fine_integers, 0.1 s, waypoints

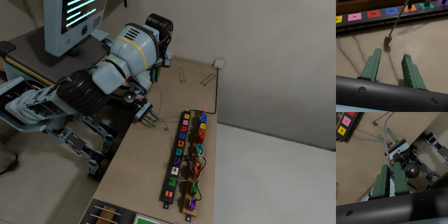R 481 14 367, -6 4 -100, -61 -79 0, 9. L 496 39 48, 86 -16 -49, -31 -92 -23, 37. Base. Camera 636 -518 767, -10 67 -73, 97 24 9
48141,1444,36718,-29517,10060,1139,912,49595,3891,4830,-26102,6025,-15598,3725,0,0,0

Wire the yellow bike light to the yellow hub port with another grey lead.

48134,1430,36719,-29508,10027,1149,8,54847,3420,3585,-25311,6456,-14712,3725,-1,17,0
